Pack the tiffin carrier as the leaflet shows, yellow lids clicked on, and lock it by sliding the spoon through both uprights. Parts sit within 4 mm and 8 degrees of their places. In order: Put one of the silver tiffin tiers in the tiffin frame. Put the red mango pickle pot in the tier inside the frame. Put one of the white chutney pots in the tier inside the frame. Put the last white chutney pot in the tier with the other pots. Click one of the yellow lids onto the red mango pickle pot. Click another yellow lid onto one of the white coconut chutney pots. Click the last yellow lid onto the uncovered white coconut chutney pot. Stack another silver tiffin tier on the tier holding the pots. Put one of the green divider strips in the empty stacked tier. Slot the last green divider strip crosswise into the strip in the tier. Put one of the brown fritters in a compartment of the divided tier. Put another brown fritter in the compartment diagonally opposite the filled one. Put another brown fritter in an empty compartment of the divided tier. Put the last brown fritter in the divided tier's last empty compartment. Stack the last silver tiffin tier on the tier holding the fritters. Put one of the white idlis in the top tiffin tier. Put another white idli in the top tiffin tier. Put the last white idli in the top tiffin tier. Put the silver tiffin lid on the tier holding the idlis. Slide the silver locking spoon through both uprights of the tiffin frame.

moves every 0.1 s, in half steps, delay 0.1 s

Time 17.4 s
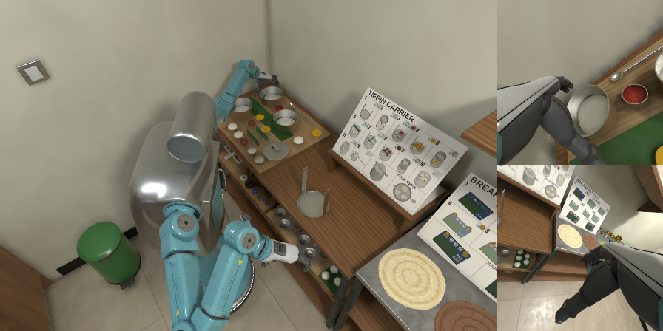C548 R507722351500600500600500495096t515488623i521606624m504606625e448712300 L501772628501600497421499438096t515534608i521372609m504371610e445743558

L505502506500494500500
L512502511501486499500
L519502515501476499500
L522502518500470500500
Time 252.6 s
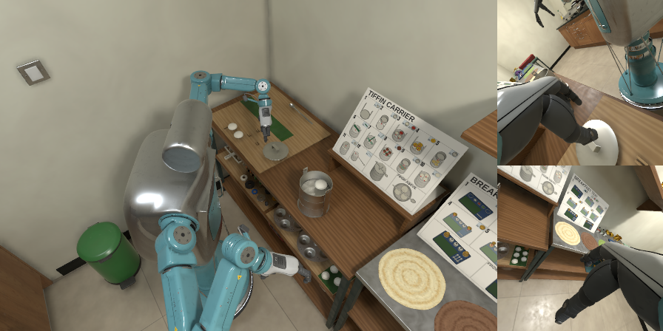C548 R506722343500600500600500497096t515488623i521606624m504606625e449713291 L494761530492600496483502599038t515490624i515418626m506456574e427706559

L434534585500518516500
L437534586502516517500
L435534587502516517500
L434534585502516514500
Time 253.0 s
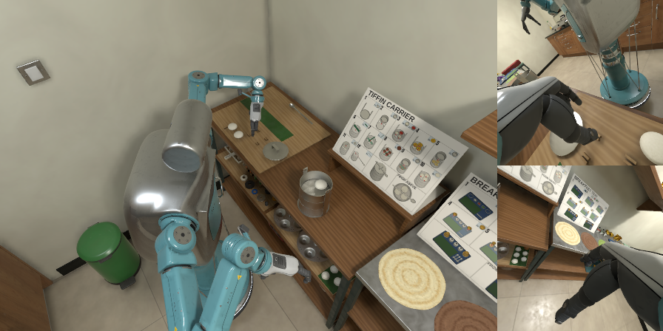C548 R506722343500600500600500497096t515488623i521606624m504606625e449713291 L480768548481598497495503600038t515490624i515418626m506456574e425705559

L436534584502514514500
L436534584502512514500
L437534583503512513500
L440532577504512510500
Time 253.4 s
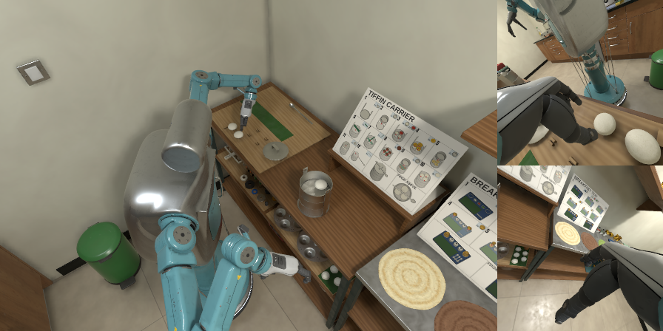C548 R506722343500600500600500497096t515488623i521606624m504606625e449713291 L466775566472596499505503600038t515490624i515418626m506456574e428705559

L451526562504510507500
L465518545504506507500
L480510526
hold
